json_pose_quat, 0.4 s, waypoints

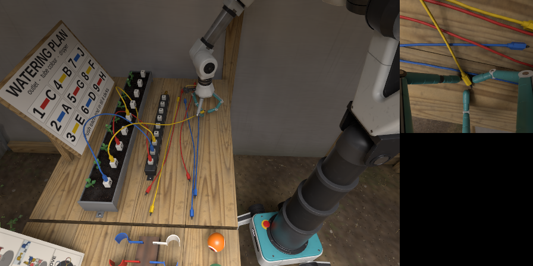R 359 -468 -19, 0 0 -100, -44 -90 0, 30, tips 0 -21 168, 18 11 168, -19 11 167. Base. Camera 473 331 786, -8 -65 -76, -99 11 1
{"arm": {"position": [0.359, -0.468, -0.019], "rotation": [0.000, 0.974, -0.228, 0.001], "gripper": 0.030, "thumb": [0.000, -0.021, 0.168], "index": [0.018, 0.011, 0.168], "middle": [-0.019, 0.011, 0.167]}, "base": [0.000, 0.000, 0.000]}

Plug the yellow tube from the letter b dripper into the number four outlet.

{"arm": {"position": [0.370, -0.460, -0.020], "gripper": 0.027, "thumb": [0.000, -0.018, 0.168], "index": [0.016, 0.009, 0.167], "middle": [-0.017, 0.010, 0.167]}}
